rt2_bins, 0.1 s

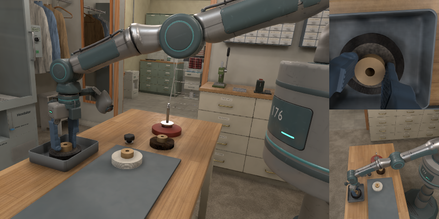R 733 -259 864, 0 -1 -100, -68 -73 0, 40. Base. Camera 486 474 1202, -9 -96 -26, -100 7 7

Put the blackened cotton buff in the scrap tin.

0 128 128 127 128 128 128 170 128 128 128
